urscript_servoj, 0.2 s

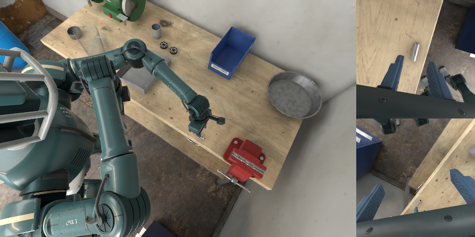R joints 125 6 -80 98 -54 97 -83, 283 55 1215, 0 0 -100, 0 100 0, 110. L joints 96 11 -103 67 -83 70 12, 578 11 981, 16 -14 -98, -68 -73 0, 39. Torso joints 420. Camera 400 -237 1781, 10 37 -92, 98 -19 3
servoj([2.1775, 0.1028, -1.4012, 1.7027, -0.9369, 1.6910, -1.4500]) # right
rq_move(0) # right
servoj([1.6746, 0.1996, -1.7891, 1.1758, -1.4487, 1.2209, 0.2113]) # left
rq_move(164) # left
set_torso([0.420])

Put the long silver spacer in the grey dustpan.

servoj([2.1768, 0.1024, -1.4015, 1.7014, -0.9372, 1.6912, -1.4509]) # right
servoj([1.6537, 0.1957, -1.7967, 1.1687, -1.4607, 1.2017, 0.2060]) # left
